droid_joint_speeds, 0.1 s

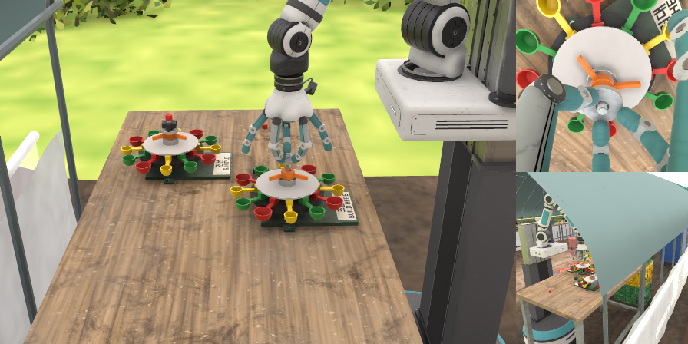R joints -27 13 134 0 34 -65, 392 168 142, 0 0 -100, -4 100 0, 27, tips 0 -19 144, 90 -29 145, 14 19 145, -15 18 145, -89 -29 145. Torso joints 725. Base. Camera 462 1385 722, 0 -89 -46, -100 1 -1

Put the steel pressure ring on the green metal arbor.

[-0.02, 0.14, 0.02, -0.05, -0.19, 0.05, 0.92, 0.000, 0.000, 0.000, 0.000, 0.000, 0.000, 0.000, 0.000, 0.000, 0.000, 0.000, 0.000, 0.000, 0.000, 0.000, 0.000, 0.000, 0.000, 0.00]
